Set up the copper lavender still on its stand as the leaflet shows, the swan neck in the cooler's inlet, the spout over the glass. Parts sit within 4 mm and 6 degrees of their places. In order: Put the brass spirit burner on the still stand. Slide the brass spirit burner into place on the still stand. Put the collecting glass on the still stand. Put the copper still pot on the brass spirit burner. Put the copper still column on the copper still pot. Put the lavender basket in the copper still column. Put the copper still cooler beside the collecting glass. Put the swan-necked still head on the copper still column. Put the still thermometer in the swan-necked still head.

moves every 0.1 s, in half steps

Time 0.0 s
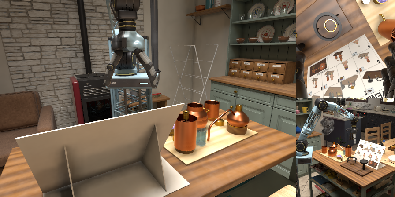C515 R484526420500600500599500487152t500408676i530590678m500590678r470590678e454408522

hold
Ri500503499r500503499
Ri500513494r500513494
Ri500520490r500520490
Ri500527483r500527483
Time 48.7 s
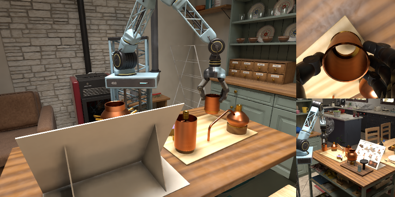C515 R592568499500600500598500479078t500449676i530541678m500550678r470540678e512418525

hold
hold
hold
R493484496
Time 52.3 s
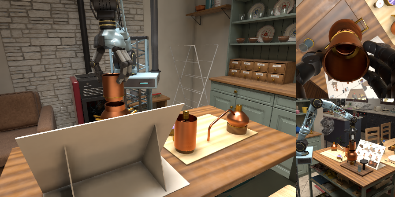C515 R465524430501600499597499476078t500449676i530541678m500550678r470540678e453403534

R500510500
R500520500502502499500
R498524501
R498520499500500500500
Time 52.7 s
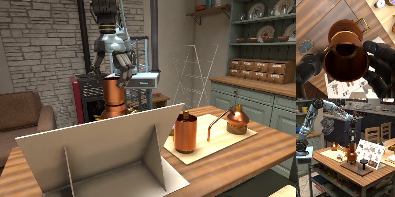C515 R465528430501600500597499475078t500449676i530541678m500550678r470540678e453403532

R500518500
R500518500
R500518500
R500514500
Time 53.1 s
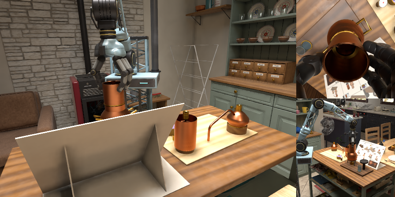C515 R465532430501600500597499476078t500449676i530541678m500550678r470540678e453404530

R501508502
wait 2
R498502501t500508500i500497500m500494500r500497500
Rt500499500i500499500m500499500r500499500
Ri500501500m500501500r500501500
hold
Rt500499500i500501500m500501500r500501500
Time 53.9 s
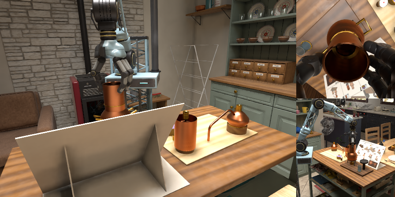C515 R465533430501600500597499476081t500448676i530542678m500552678r470541678e453405529

Ri500501500m500501500r500501500
R500500500t500495500i500505500m500505500r500506500
Rt500492500i500514500m500509500r500514500
Rt500491500i500517500m500509500r500517500
Rt500494500i500511500m500505500r500511500
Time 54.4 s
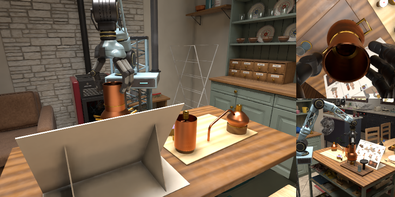C515 R465533430501600500597499476096t500441676i530554678m500560678r470554678e453405529

Rt500498500m500501500
Rm500498500
hold
Rm500497500
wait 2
Rt500498501i500504500m500501500r500504500
Rt500490502i500515500m500509501r500515500
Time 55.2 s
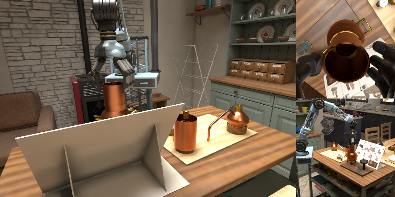C515 R465533430501600500597499476098t500438676i530561678m500559679r470560678e453405529

Rt500482503i500541494m500521502r500541495
Rt500474500i500551487m500526500r500556483
Rt500478498i500543482m500521498r500548478
Rt500485497i500525485r500525484
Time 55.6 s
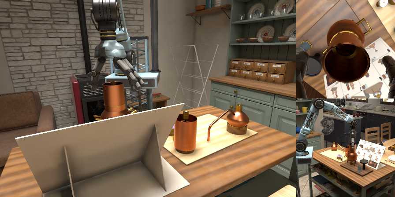C515 R465533430501600500597499476149t500414678i530614666m500586679r470615665e453405529

Rt500494499i500508494m500505499r500510492
Rt500497499i500505496
Ri500505495
R500492500
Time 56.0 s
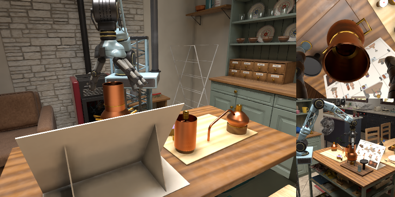C515 R465533430501600500597499476152t500408676i530622660m500591678r470625657e453405529

R500476500i500503497
R502462501i500505496
R507456504
R522458511t500504500i500503497m500496500
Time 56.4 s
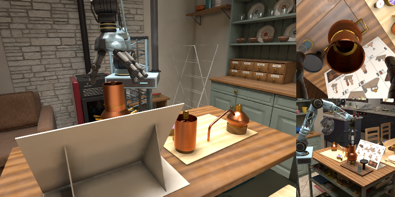C515 R466525430501600500597499476152t500407676i530625657m500591678r470625657e453403533

R543464519500498500500t500507500m500493500
R569466531502494499500t500510500m500491500
R590468541501488498500t500510500m500490500
R602478546501486498500t500510500m500490500
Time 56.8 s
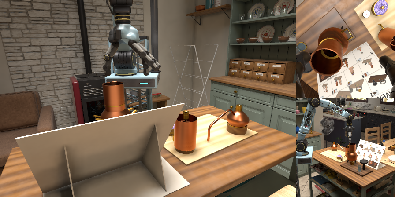C515 R482518438502600500598498481135t500419676i530625657m500578679r470625657e457400540

R605494550501484498500t500508500m500490500
R602518546501482496500t500506499m500490499
R595542544501482496500t500506499m500490499
R585566538501480496500t500506500m500489500
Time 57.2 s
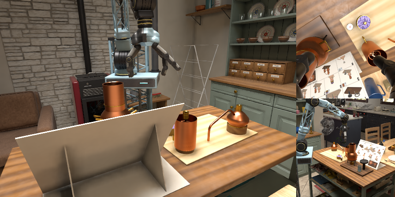C515 R503523448503600501600497494114t500428676i530625657m500565678r470625657e462399543

R576586535501480496500t500508500m500489500
R566598529500480494500t500508500m500489500
R559604527498480494500t500509500m500489500
R553610525498480494500t500509500m500489500
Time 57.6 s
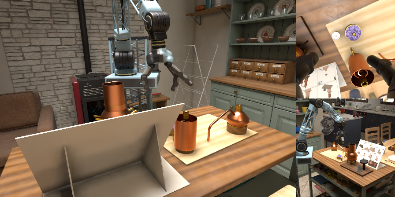C515 R517545454506600502599494509092t500436676i530625657m500551678r470625657e465403533

R548614522498482494500t500509500m500489500
R538610516499484496500t500509500m500488500
R526602511499488496500t500509500m500488500e526538437
R517582508497492497500t500509500m500488500e523532450
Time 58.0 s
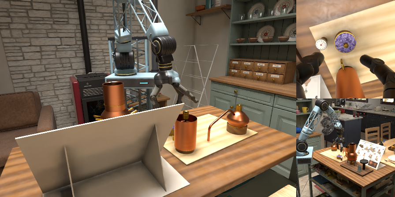C515 R524567457508600503598492519068t500446676i530625657m500537678r470625657e470411518

R509558504t500509500m500489500
R502532501t500510500m500494500
R500514500t500511500m500495500
R499502498500500500500t500512500m500496500
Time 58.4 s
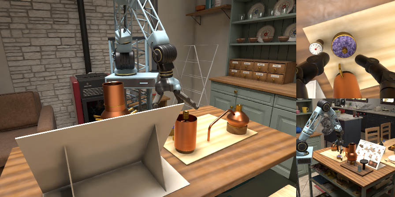C515 R525574458508600502598491520047t500458676i530625657m500528678r470625657e472414512

Rt500512500
Rt500512500
Rt500502499i500499501m500495499r500499501
Rt500505498i500495505m500490497r500495504
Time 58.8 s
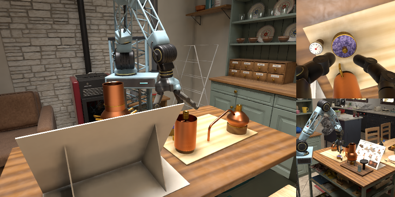C515 R525573457508600502598491520034t500468676i530625657m500525678r470625657e472414512

R500506500t500503500i500500501m500500501r500499500
R501518502t500503500m500500501r500501499
R502528501t500506499i500499501m500495499r500498502
R502534501t500502500i500501499m500503500r500502499
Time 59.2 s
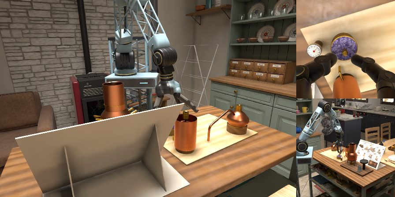C515 R526578458508600502598492520024t500472675i530623659m500519677r470622659e473416510

R502534501m500501501
R502528501t500503501
R500518500t500501500i500501499m500496499r500499500
R500508500t500500501i500502498m500499500r500499500
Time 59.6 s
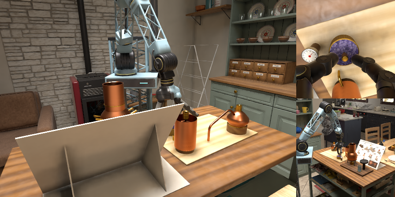C515 R526583458508600502598492520024t500474676i530623659m500521678r470624658e475419506

Rt500502500m500501500r500501499
Ri500503497r500505496
Rm500498500r500505496
Rt500505500m500495500
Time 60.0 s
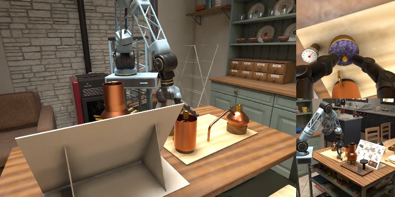C515 R526583458508600502598492520022t500475676i530622660m500521678r470625657e475419506

Rt500505500
Rt500505500i500503497m500495500
Rt500505500m500495500
Rt500505500m500495500
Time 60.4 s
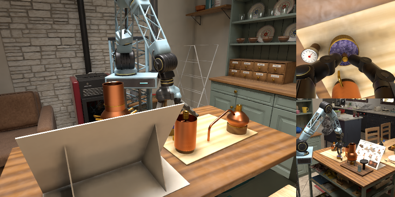C515 R526583458508600502598492520012t500480676i530621660m500515678r470623658e475419506

Rt500499500m500499500
Rt500502499i500503497m500496498r500501499
Rt500505497i500499500m500492496r500498502
Rt500508497i500495504m500489495r500493506
R500496500i500493505r500491508
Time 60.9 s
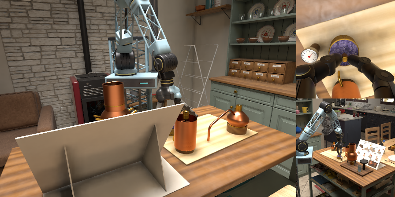C515 R526583458508600502598492520009t500482675i530615666m500513677r470619662e475419506

R500486500i500495504r500490507
R500474500i500497502r500493505
R498460501i500499500r500492505
R498454501i500499501r500492505
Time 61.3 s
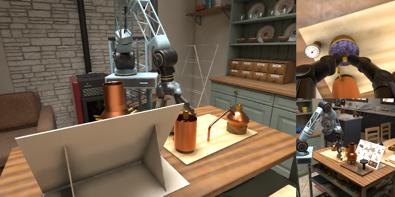C515 R526577458508600502598492520008t500482675i530608670m500513677r470608670e474417509

R498458501i500496502r500493504
R500470500i500495503r500494503
Rr500495503
Ri500496502r500495502
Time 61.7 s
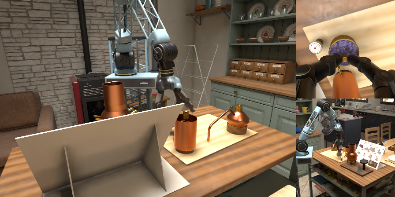C515 R526572458508600502598491520008t500482675i530604672m500513677r470600674e472414513

R500500500
Ri500496502r500497501
R500492500i500496502r500497501
R498478501
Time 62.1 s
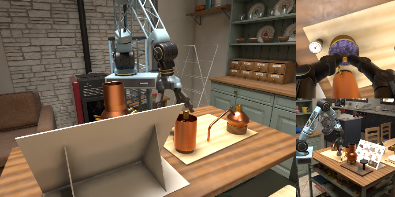C515 R526571458508600502598492520008t500482675i530599675m500513677r470596676e472413513

R496458499
R491436496
R483416492i500498501
R472402489500502500500
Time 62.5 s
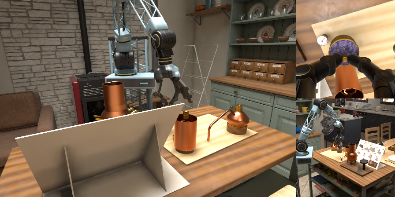C515 R524556456508600501598492520008t500482675i530597676m500513677r470595676e468408522

R462394484
R452394478
R445398474
R439404474501502502500
